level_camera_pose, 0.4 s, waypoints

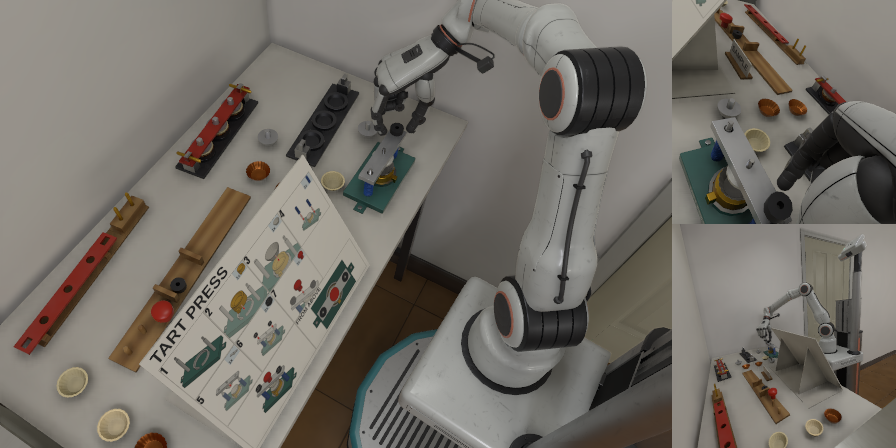R 149 858 795, -1 99 -14, -99 -3 -14, 23, tips 21 35 176, 22 98 178, 10 61 97, -14 59 84, -31 57 77. Base. Camera 973, 2 84 54, 100 -2 0
R537715449499599486401497486023t500500500i500500500m500500500r500500500l500500500 B500500500

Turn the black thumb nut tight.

R538715448500600494401499486023i500499500m500500508r500498509l501499506
